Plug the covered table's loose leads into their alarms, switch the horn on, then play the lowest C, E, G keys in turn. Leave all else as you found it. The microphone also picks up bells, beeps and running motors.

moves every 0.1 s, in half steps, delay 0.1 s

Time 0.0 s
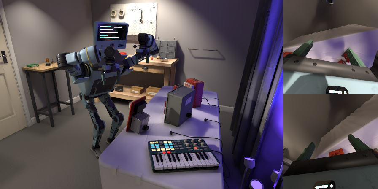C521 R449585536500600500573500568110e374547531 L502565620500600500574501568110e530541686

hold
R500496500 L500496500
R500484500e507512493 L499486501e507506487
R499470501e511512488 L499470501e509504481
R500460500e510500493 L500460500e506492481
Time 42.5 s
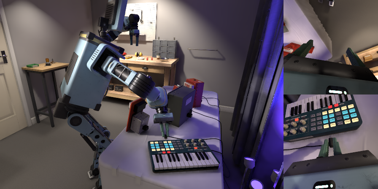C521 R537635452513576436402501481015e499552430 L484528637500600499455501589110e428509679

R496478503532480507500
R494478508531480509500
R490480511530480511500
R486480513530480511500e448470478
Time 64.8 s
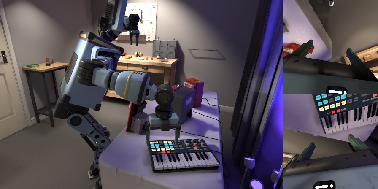C521 R525606397502600500599498511110e451536416 L484528637500600499455501589110e428509679

hold
hold
E498500
E484502
E457506
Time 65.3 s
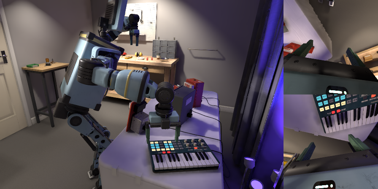C521 R525606397501600500599499511110e451536416 L484527637500600499455501589110e428509679

E423511
E391515
E368518
E356519
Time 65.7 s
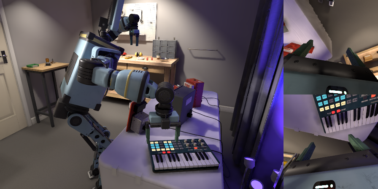C521 R525606397501600500599499511110e451536416 L484528637500600499455501589110e428509679

E359519
E375516
E402513
E438508
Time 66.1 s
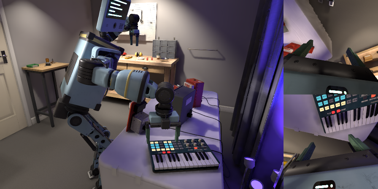C521 R525606397501600500599499511110e451536416 L484528637500600499455501589110e428509679

hold
hold
hold
hold
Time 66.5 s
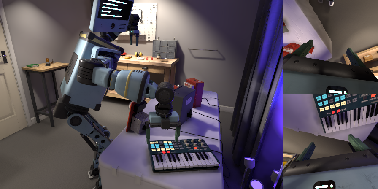C521 R525606397501600500599499511110e451536416 L484528637500600499455501589110e428509679

hold
hold
hold
hold
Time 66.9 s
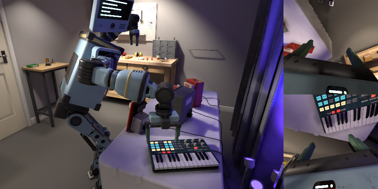C521 R525606397501600500599499511110e451536416 L484528637500600499455501589110e428509679

hold
hold
hold
hold
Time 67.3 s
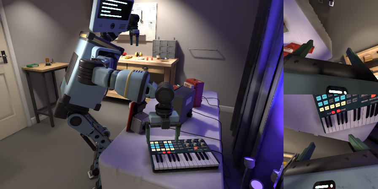C521 R525606397501600500599499511110e451536416 L484528637500600499455501589110e428509679

done
